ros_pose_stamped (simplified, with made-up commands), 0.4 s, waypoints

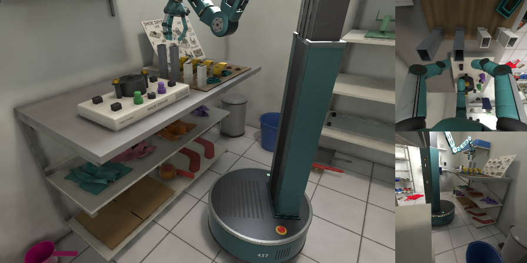R 447 -215 1022, 12 20 -97, -50 86 12, 47, tips 0 -32 152, 28 16 152, -28 16 153. Base. Camera 204 947 1199, 10 -86 -50, -99 -10 -2
pose: {position: {x: 0.4471, y: -0.2148, z: 1.0215}, orientation: {x: -0.251, y: 0.960, z: 0.084, w: 0.087}}
gripper: {position: 0.0475}
thumb: {thumb_x: 0.0000, thumb_y: -0.0320, thumb_z: 0.1523}
index: {index_x: 0.0275, index_y: 0.0159, index_z: 0.1520}
middle: {middle_x: -0.0280, middle_y: 0.0162, middle_z: 0.1527}
base: {forward: 0.0000, left: 0.0000, turn_left: 0.000}

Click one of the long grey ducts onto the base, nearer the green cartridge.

pose: {position: {x: 0.4457, y: -0.2248, z: 1.0097}, orientation: {x: -0.251, y: 0.960, z: 0.085, w: 0.087}}
gripper: {position: 0.0480}
thumb: {thumb_x: 0.0000, thumb_y: -0.0323, thumb_z: 0.1522}
index: {index_x: 0.0277, index_y: 0.0158, index_z: 0.1520}
middle: {middle_x: -0.0285, middle_y: 0.0159, middle_z: 0.1525}
base: {forward: 0.0001, left: 0.0000, turn_left: 0.000}
